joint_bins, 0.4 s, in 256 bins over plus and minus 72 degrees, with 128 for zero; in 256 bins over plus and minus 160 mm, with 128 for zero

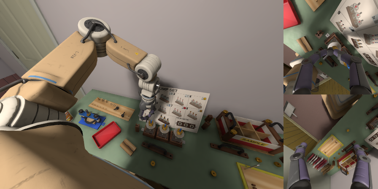R joints 158 46 -124 129 -78 44 104, 283 -315 356, 0 0 -100, 50 87 0, 126, tips 0 -74 146, 0 74 147. L joints 114 27 -120 114 -64 10 -26, 359 219 163, 0 0 -100, 94 -34 0, 14, tips 0 14 145, 0 -16 146. Torso joints 464. Base. Head 38 42. Camera 90 50 621, 59 45 -67, 61 -79 0

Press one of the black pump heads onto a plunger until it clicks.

128 128 128 128 128 128 128 255 128 128 128 128 128 128 130 119 131 124 127 133 117 0 128 128 128 128 128 128 128 128 128 128 128 128
